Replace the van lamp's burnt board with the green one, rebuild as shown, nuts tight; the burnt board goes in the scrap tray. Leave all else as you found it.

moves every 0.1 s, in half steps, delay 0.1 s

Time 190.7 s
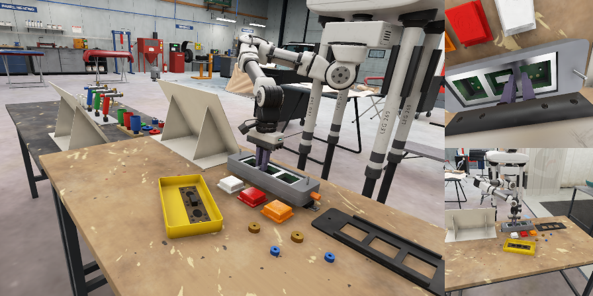C520 R536590445500600500433500575013e525499529

hold
R500500500500500500500
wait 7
R500500500500500500515
hold
hold
hold
hold
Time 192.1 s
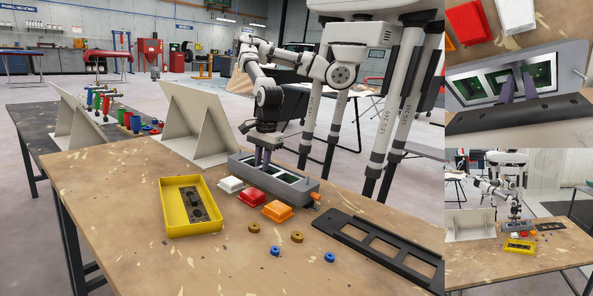C520 R536590445500600500433500575028e525499529

hold
R500498500
R500484500
R500464500
R498440498
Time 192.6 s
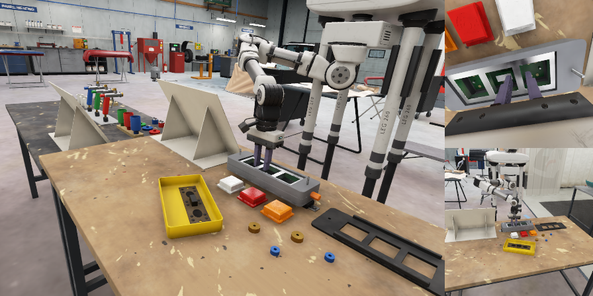C520 R536587445500600500433500575028e526496530

R492424496500496500538
R481434489500474500500
R469458482500448500500
R463482476500426500500
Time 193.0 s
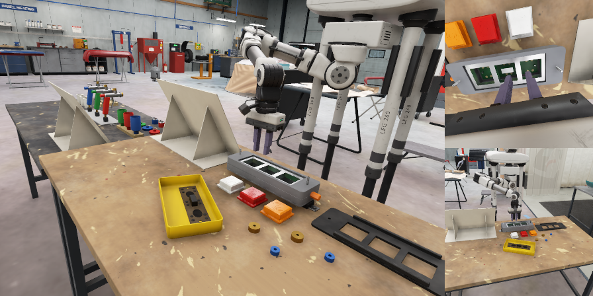C520 R533573443500600499421500561032e528491531

R459494474500412500500
R454500472500406500500
R452502473500404502500
R457506474500406502500
